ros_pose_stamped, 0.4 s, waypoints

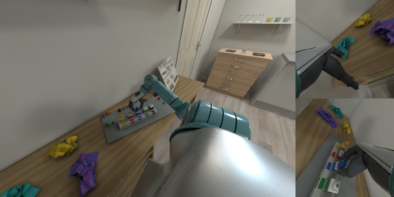R 427 -474 889, 0 -1 -100, 68 73 -1, 31, tips 15 25 124, 24 70 125, 7 70 125. L 374 179 914, -6 0 -100, -100 0 6, 96, tips 15 12 123, 21 -106 124, 4 -106 125. Base. Head -60 38. Camera 113 -75 1370, 39 -68 -61, -87 -50 0
right_pose: {position: {x: 0.4275, y: -0.4742, z: 0.8890}, orientation: {x: -0.365, y: -0.931, z: 0.005, w: 0.001}}
right_gripper: {position: 0.0306}
right_thumb: {thumb_x: 0.0146, thumb_y: 0.0245, thumb_z: 0.1241}
right_index: {index_x: 0.0239, index_y: 0.0699, index_z: 0.1250}
right_middle: {middle_x: 0.0065, middle_y: 0.0704, middle_z: 0.1254}
left_pose: {position: {x: 0.3736, y: 0.1787, z: 0.9140}, orientation: {x: 0.707, y: -0.707, z: -0.022, w: 0.021}}
left_gripper: {position: 0.0960}
left_thumb: {thumb_x: 0.0151, thumb_y: 0.0120, thumb_z: 0.1231}
left_index: {index_x: 0.0212, index_y: -0.1057, index_z: 0.1242}
left_middle: {middle_x: 0.0041, middle_y: -0.1062, middle_z: 0.1253}
base: {forward: 0.0000, left: 0.0000, turn_left: 0.000}
head: {pan: -1.048, tilt: 0.662}

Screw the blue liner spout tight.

right_pose: {position: {x: 0.4292, y: -0.4753, z: 0.8902}, orientation: {x: -0.074, y: -0.997, z: 0.003, w: -0.001}}
right_gripper: {position: 0.0150}
right_thumb: {thumb_x: 0.0151, thumb_y: 0.0341, thumb_z: 0.1241}
right_index: {index_x: 0.0239, index_y: 0.0609, index_z: 0.1250}
right_middle: {middle_x: 0.0065, middle_y: 0.0597, middle_z: 0.1254}
left_pose: {position: {x: 0.3738, y: 0.1788, z: 0.9141}, orientation: {x: 0.707, y: -0.707, z: -0.022, w: 0.021}}
base: {forward: -0.0001, left: -0.0002, turn_left: 0.000}
